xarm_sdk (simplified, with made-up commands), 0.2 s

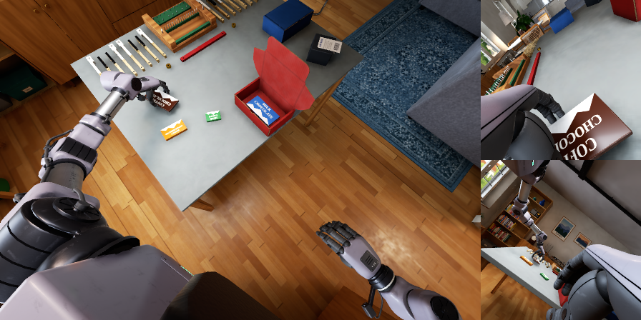R 302 -215 922, 16 62 -77, 19 74 64, 26, tips 15 26 125, 22 67 125, 5 67 125, -13 68 121, -33 69 109. L 460 652 797, 0 0 -100, -100 -3 0, 71, tips 15 -3 124, 24 -89 125, 5 -89 125, -12 -41 58, -27 -38 53. Base. Camera 204 28 1522, 26 17 -95, 55 -84 0
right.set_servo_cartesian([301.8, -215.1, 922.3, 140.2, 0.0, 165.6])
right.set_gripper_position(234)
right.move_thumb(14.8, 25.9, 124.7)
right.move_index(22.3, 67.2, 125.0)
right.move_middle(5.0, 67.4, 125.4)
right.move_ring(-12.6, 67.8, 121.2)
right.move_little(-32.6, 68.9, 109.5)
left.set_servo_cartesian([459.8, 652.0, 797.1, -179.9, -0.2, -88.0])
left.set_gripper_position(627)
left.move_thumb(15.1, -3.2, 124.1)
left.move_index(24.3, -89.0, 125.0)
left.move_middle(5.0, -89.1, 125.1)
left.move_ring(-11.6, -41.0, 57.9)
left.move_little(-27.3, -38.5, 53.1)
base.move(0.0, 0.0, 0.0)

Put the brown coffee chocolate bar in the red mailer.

right.set_servo_cartesian([301.9, -214.7, 922.2, 140.2, 0.0, 165.6])
right.move_thumb(14.9, 25.8, 124.7)
right.move_index(22.4, 67.6, 125.0)
right.move_middle(5.0, 67.8, 125.3)
right.move_ring(-12.8, 67.8, 121.2)
right.move_little(-32.3, 69.3, 109.5)
left.set_servo_cartesian([462.6, 647.8, 828.1, -179.9, -0.3, -88.0])
left.set_gripper_position(496)
left.move_thumb(15.8, -13.1, 124.2)
left.move_index(24.4, -83.8, 125.1)
left.move_middle(5.0, -84.0, 124.9)
left.move_ring(-11.4, -40.9, 58.0)
left.move_little(-27.2, -38.7, 52.1)
base.move(-0.1, 0.1, 0.0)
